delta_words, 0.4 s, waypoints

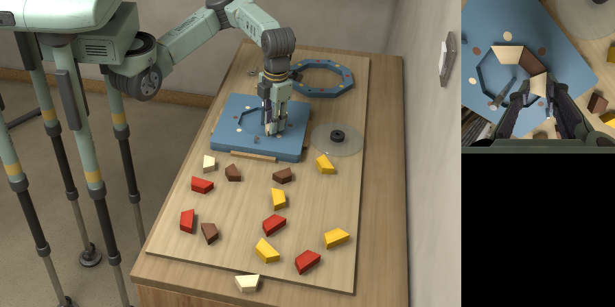R 115 841 1116, 0 100 -1, 52 -1 -85, 29. Base. Camera 1771, 0 65 76, 100 0 0

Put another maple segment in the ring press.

R right 2 down 8 tipaway 0 open 15 B500500500
